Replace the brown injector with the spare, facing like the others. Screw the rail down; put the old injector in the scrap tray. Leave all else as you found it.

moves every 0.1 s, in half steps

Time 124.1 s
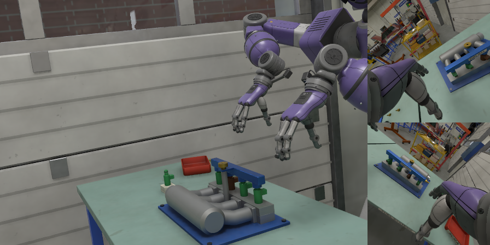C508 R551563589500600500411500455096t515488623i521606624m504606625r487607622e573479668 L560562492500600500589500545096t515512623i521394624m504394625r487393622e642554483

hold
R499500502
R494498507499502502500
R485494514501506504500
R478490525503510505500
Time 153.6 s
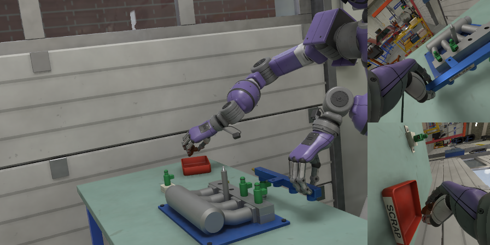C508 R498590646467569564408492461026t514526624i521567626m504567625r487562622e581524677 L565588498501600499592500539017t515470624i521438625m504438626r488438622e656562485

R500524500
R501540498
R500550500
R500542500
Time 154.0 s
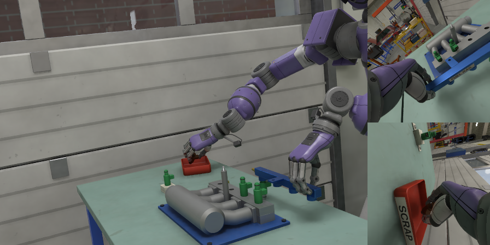C508 R498598646467569564408492461026t515526624i521567626m504567625r487562622e580528675 L565588498501600499592500539017t515470624i521438625m504438626r488438622e656562485

R500528500
hold
R500502500
R500500500
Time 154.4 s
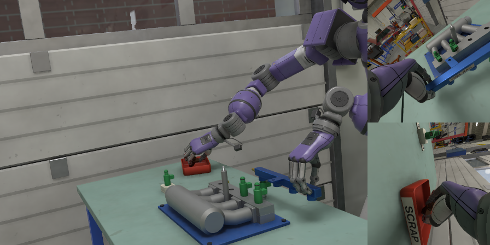C508 R498601646467569564408492461026t515526624i521567626m504567625r487562622e580531674 L565588498501600499592500539017t515470624i521438625m504438626r488438622e656562485

hold
Rt502517496i499488497m500496499
Rt501506499i500496499m500499500
R500498500t500499500i500501500m500501500
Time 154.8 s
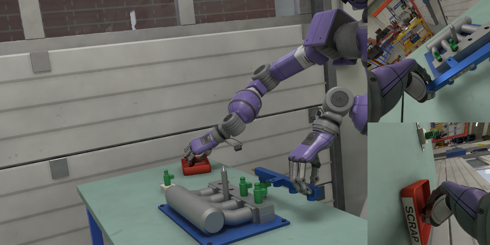C508 R498601646467569564408492461028t515525624i521568626m504567625r487562622e580531674 L565588498501600499592500539017t515470624i521438625m504438626r488438622e656562485

Rt500499500i500501500m500501500r500502500
R499494502t500498500i500501500m500502500r500503500
R499486502t500498500i500502500m500503500r500503500
R498472499t500495500i500506500m500506500r500507500
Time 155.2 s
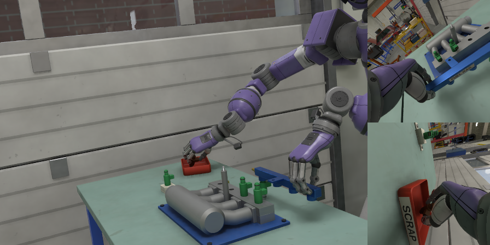C508 R498598646467569564408492461033t515522624i521571626m504570625r487565622e580530674 L565588498501600499592500539017t515470624i521438625m504438626r488438622e656562485

R498450493498500499500t500490500i500511499m500511500r500511500
R496432486495500496500t500486500i500514499m500515500r500516500
R485434466488498492500t500484500i500516500m500517500r500520500
R475450445481498488500t501487500i500512500r500516500
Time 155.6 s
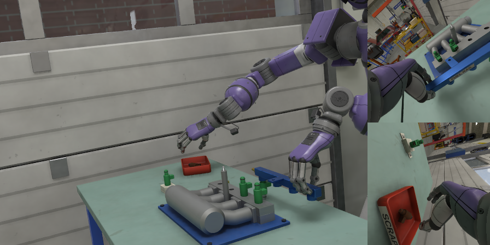C508 R496586640469575559408493461068t514506624i521589626m504589625r487586622e580525676 L565588498501600499592500539017t515470624i521438625m504438626r488438622e655562485

R468474426473498486500r500511499
R462488416469500485500e464514458
R461494412468500482500
R463496414470498483500
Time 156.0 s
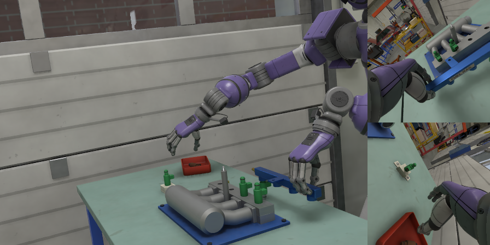C508 R488584622479589540408496462077t515501624i521593625m504592625r487593621e573527668 L565588498501600499592500539017t515470624i521438625m504438626r488438622e655562485

R461498413467498484500
R461498412467498484500
R461498413469498485500
R462498416469498485500
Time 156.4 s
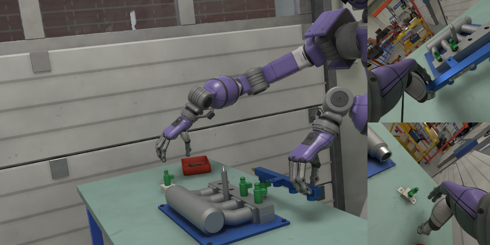C508 R480584602490598518408498461077t515501624i521593625m504592625r487593621e565531654 L565588498501600499592500539017t515470624i521438625m504438626r488438622e655562484

R464498418469498485500
R468498430475498486500
R477502450482500491500
R487504473488500497500
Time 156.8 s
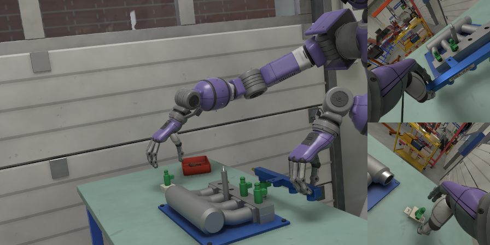C508 R475584588500600501408500461077t515501624i521593625m504592625r487593621e560532639 L565588498501600499592500539017t515470624i521438625m504438626r488438622e655562485

R495502488494500498500
hold
hold
hold
R499514504t500506500i500494500m500494500r500494500
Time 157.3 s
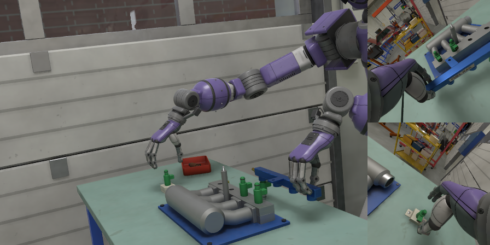C508 R475584587500600500408500461077t515501624i521593625m504592625r487593621e560532638 L565588498501600499592500539017t515470624i521438625m504438626r488438622e655562484

R497530503t500512500i500488500m500489500r500488500
R498544501502500501500t500512500i500488500m500488500r500487500
R498548501t500511500i500488500m500488500r500488500
R499542502t500510500i500488500m500488500r500488500
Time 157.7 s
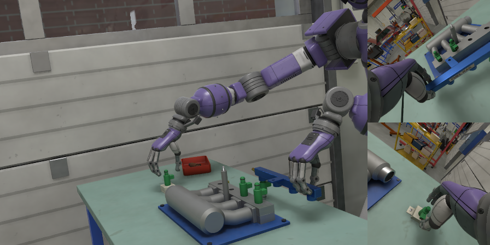C508 R474592588500600501408500461050t516514624i521579625m504578625r487579621e560535635 L565588498501600499592500539017t515470624i521438625m504438626r488438622e655562484

R500528500t499510500i500488500m500488500r500488500
R500514500t500509500i500488500m500488500r500488500
Rt500510500i500488500m500488500r500488500
Rt500500499i500498500m500498500r500495500
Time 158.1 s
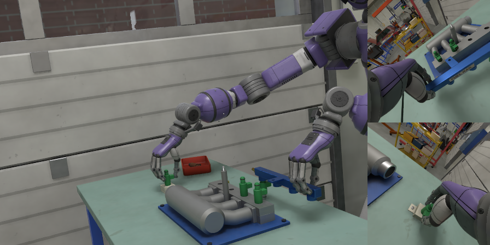C508 R474596588500600500408500461028t515522625i521566626m503564626r487563622e561537634 L565588498501600499592500539017t515470624i521438625m504438626r488438622e655562484

Rt501513496i499495497m501500498
Rt502526492i499488495m501497497
Rt503533488i499482493m501493496
R500496500t503530490m500491497
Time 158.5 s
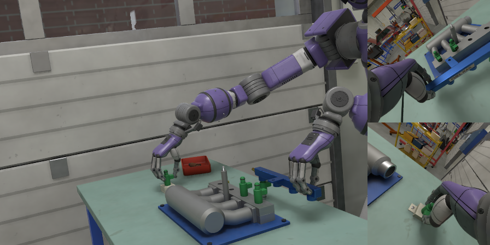C508 R474596588500600501408500461026t515525623i521567625m504566625r487562622e561537634 L565588498501600499592500539017t515470624i521438625m504438626r488438622e655562484

R500486500t504531489i499479493m500489496r500498500
R500472500t504530489e496484513
R500448500
R500426500
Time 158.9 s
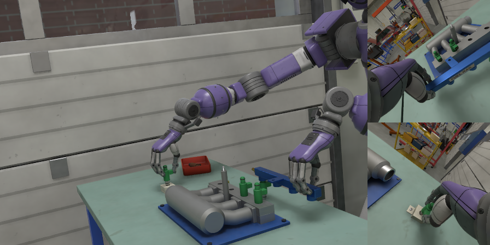C508 R474590588500600501408500461025t515526624i522567625m503565625r487560622e560534636 L565588498501600499592500539017t515470624i521438625m504438626r488438622e655562484

R506406495
R512402487
R528418469
R546440451
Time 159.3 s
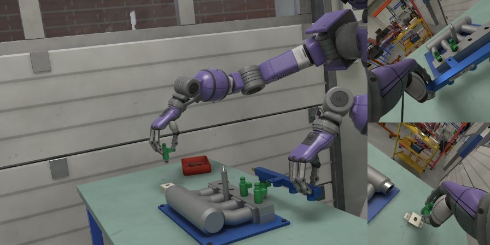C508 R477571585499600500408500461025t515526624i522567625m503565625r487560622e559528640 L565588498501600499592500539017t515470624i521438625m504438626r488438622e655562484

R560466436 Lt501480493i499509497m500507497r501504499
R569486429e501504496
R573500423e500508487
R570500425e500512479
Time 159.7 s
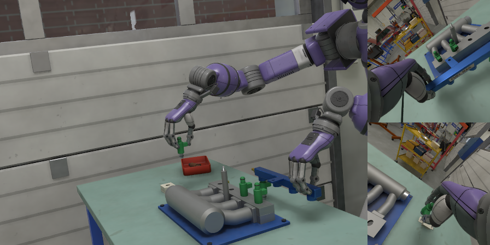C508 R491566570499600501408499461025t515526624i522567625m503565625r487560622e559529639 L565588498501600499592500539017t515470624i521438625m504438626r488438622e655562485

R573502423e500514473
R573500423
R572500425
R570500427
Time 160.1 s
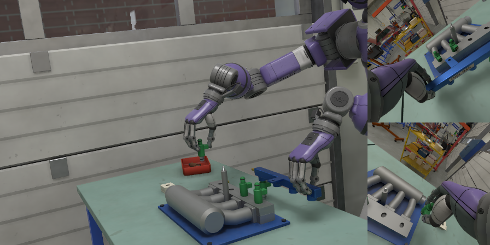C508 R507567554499600501408500461025t515526624i522567625m503565625r487560622e558532632 L565588498501600499592499539017t515470624i521438625m504438626r488438622e655562485

R570502427
R566506430
R551522446
R536542463e507518475
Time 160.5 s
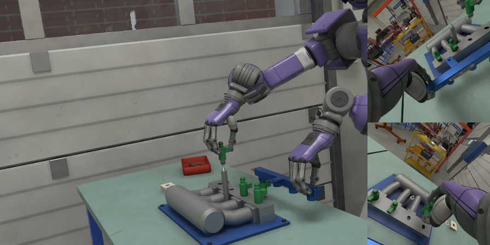C508 R521568539500600501408500461025t515526624i522567625m503565625r487560622e559536622 L565588498501600499592500539017t515470624i521438625m504438626r488438622e655562485

R518562482
R506566495
R502556501
R500534500
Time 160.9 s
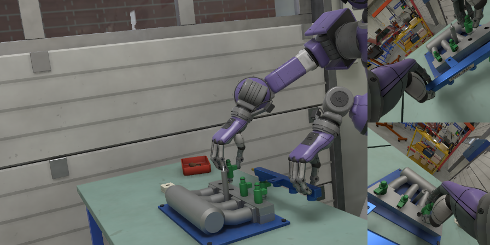C508 R523581537500600501408500461025t515526624i522567625m503565625r487560622e561541620 L565588498501600499592500539017t515470624i521438625m504438626r488438622e656562485

R500516500
Rt505530489i498478492
hold
hold
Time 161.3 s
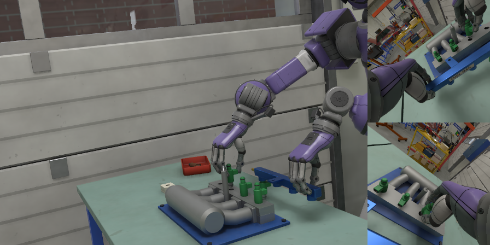C508 R523583537500600501408500461025t516526624i521567625m503565625r487560622e562542620 L565588498501600499592500539017t515470624i521438625m504438626r488438622e656562485

R500500500498500499500
R500502500496502499500
R499504502496502499500
R499504502496502499500t502530489
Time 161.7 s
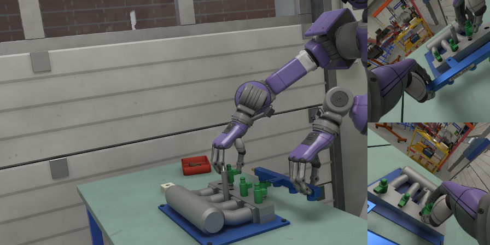C508 R523584537500600499408500461025t517526624i521567625m503565625r487560622e562542621 L565588498501600499592500539017t515470624i521438625m504438626r488438622e656562485

R500510500
R500516500
R500522500
R500524500
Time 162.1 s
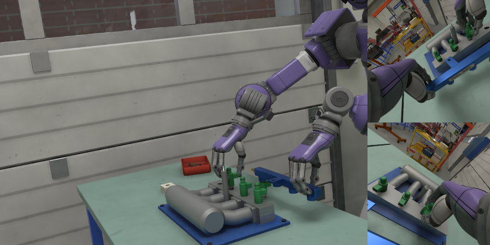C508 R523586537500600497408499462025t516525624i521566625m503565625r487560622e563543621 L565588498501600499592500539017t515470624i521438625m504438626r488438622e656562485

R502530501
R501536502
R499534502t503532488i499481493
hold
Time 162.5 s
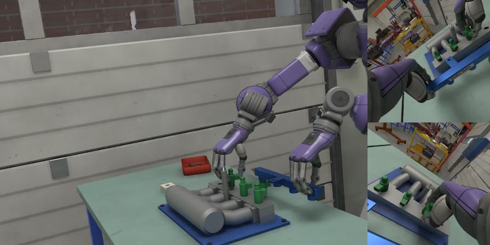C508 R523588536500600496408498462025t516524624i521565625m503564624r487560622e564544621 L565588498501600499592500539017t515470624i521438625m504438626r488438622e656562485

R498524506
R498518506
R498516506
hold
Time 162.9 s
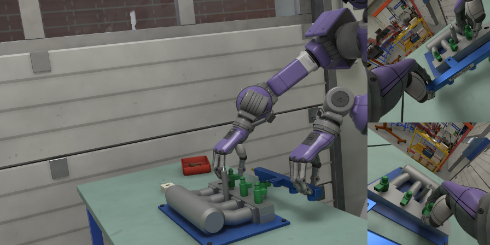C508 R523588536500600497408499462025t516524624i521565625m503564624r487560622e563544621 L565588498501600500592500539017t515470624i521438625m504438626r488438622e656562485

hold
R496522505
R496528507
R495536509e503504505
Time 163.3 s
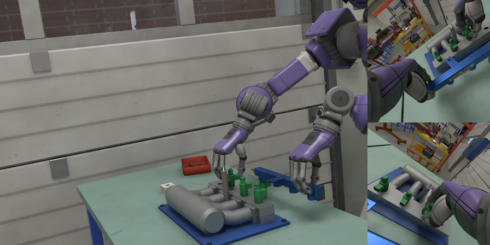C508 R523588536500600496408498462025t516524624i521565624m503563624r487560622e564545621 L565588498500600499592500539017t515470624i521438625m504438626r488438622e656562485

R495544509
R495548509
R495548509
hold
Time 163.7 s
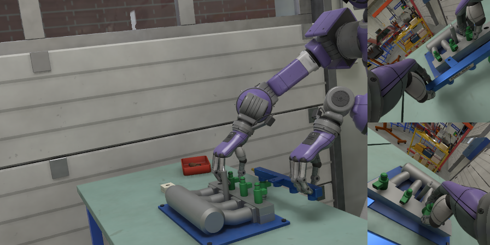C508 R523590537500600496408498462025t516523624i521564624m503563623r487560622e564545622 L565588498501600499592500539017t515470624i521438625m504438626r488438622e656562485

hold
R495526509
R495518509
R496516507
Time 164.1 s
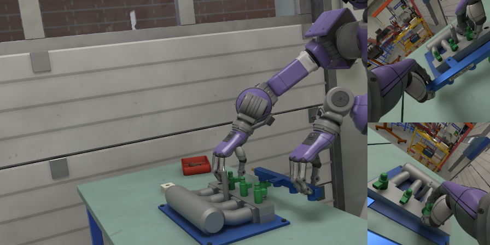C508 R523590537500600497408499461025t517523624i521565624m503563624r487560622e563545622 L565588498501600500592500539017t515470624i521438625m504438626r488438622e656562485

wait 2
R496514507t501518496i500491498m501496499 Lt500480493r500504498
R496510507t500499500i500499500m500499500
R496506507i500501500m500501500r500501500
R498502506t499499500i499501500m500502500r500502500
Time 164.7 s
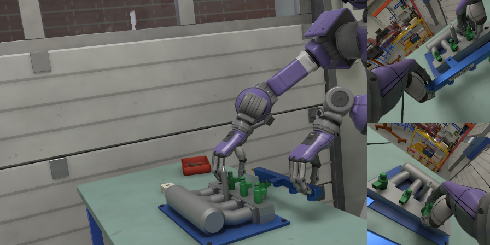C508 R523590537501600497408499462028t518521624i522566625m503563624r487560622e563544622 L565588498501600500592500539017t515470624i521438625m504438626r488438622e655562485

R498492506t499499500i499502500m500503500r500503500
R499478504t499498500i500502500m500503500r500504500 L500500500
R499456502t499493500i500510500m500510501r500511500
R502438499t499489500i500516500m500516501r500518500
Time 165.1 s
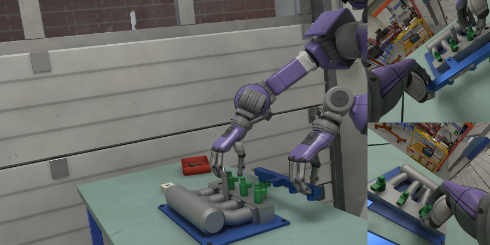C508 R522585538501600497408500462037t516518624i521571625m503569624r487567622e562543622 L565588498501600499592500539017t515470624i521438625m504438626r488438622e655562484

R508432500t499489500i500514500m500516501e484470499
R520436502t499494500m501510500r500513500
R545456503502498501500m501505500
R568478503504496501500
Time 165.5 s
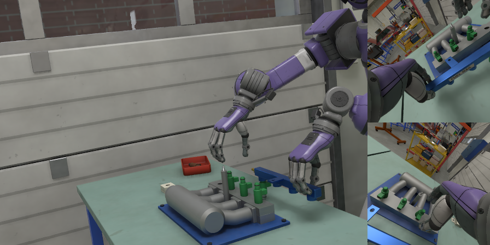C508 R527572538500600498408499462061t515508624i521585625m504585625r487585622e560538623 L565588498501600499592500539017t515470624i521438625m504438626r488438622e656562484

R584498504504496501500
R582508503504496501500
R564526502
R544540500e510518503
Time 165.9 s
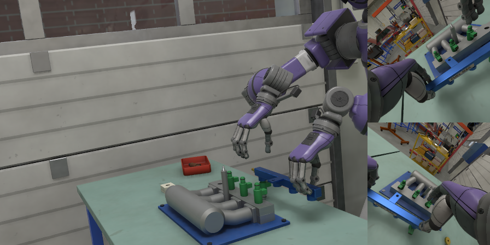C508 R544573539499600500409499459062t515508624i521585625m504585625r487586622e562542623 L565588498501600500592500539017t515470624i521438625m504438626r488438622e656562484

R523538500
R508528500
R500516500
hold
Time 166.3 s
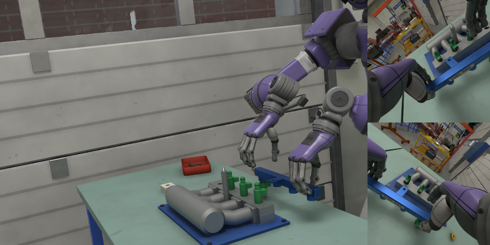C508 R546579539499600500409499459062t515508624i521585625m504585625r487586622e563544624 L565588498501600499592500539017t515470624i521438625m504438626r488438622e655562484

Lr500503499
hold
R500502500t500505500i500496500m500497500r500497500
R502510501t500510500i500491500m500492500r500492500
R502520499501500498500t500513500i500487500m500488500r500488500
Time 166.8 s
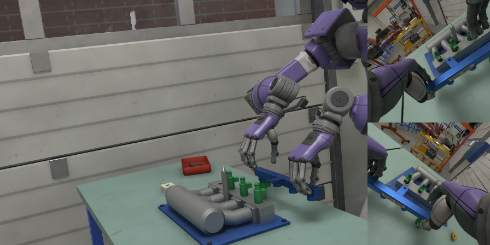C508 R547581539500600500409500459049t515515624i521578625m504580625r487580622e564545624 L565588498501600499592500539017t515470624i521438625m504438626r487438622e656562484

R501528498t500511500i500488500m500488500r500488500
R500534500t500510500i500489500m500488500r500488500
R499530502t500509500i500489500m500488500r500487500
R500520500t500509500i500489500m500488500r500487500
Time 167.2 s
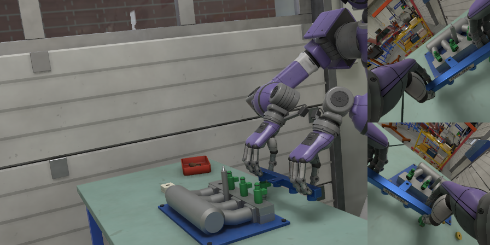C508 R547587539500600500409500459021t515528624i521563625m504564625r487564622e565547624 L565588498501600499592500539017t515470624i521438625m504438626r487438622e656562484

R500510500t500510500i500496500m500495500r500494500
Rt500500499i499500500m500500499
Rt502514495i499494497m500498498r501497499
Rt503527489i499485494m500493497r501495498
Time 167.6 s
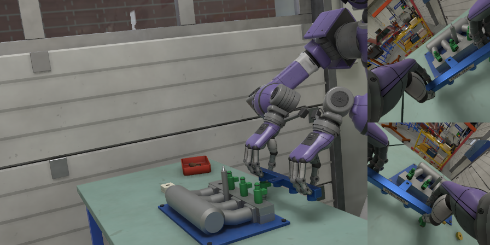C508 R547587539500600500409500459018t515529624i521561625m504562625r487561622e566548624 L565588498501600499592500539017t515470624i521438625m504438626r487438622e656562484

Rt504536484i499480492m500490496r501494498 Lt501476492i499511497m501508497r500504499
L500498500t503466484i499518493m501512495r500506498
R500498500m501490496 L500496500t503464484i499519493
R499490502i501480492r501494498 L500486500t503464483i500520492m500513494
R497478503 L498476501
